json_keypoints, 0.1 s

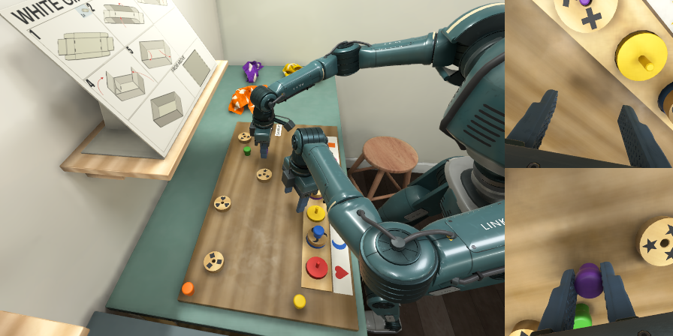R 578 -137 60, 1 1 -100, 0 100 1, 25. L 467 65 75, 10 5 -99, -49 87 -1, 63. Base. Camera 482 496 658, 15 -67 -73, -99 -16 -6
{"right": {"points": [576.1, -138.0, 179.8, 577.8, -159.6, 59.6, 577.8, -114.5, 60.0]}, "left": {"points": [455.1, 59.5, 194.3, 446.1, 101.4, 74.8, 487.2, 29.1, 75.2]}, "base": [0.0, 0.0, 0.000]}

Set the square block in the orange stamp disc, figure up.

{"right": {"points": [543.7, -114.3, 210.1, 545.2, -123.4, 90.1, 545.3, -103.2, 90.2]}, "left": {"points": [487.9, 92.4, 193.0, 481.7, 137.3, 74.4, 529.0, 68.9, 75.2]}, "base": [0.1, 0.0, 0.000]}
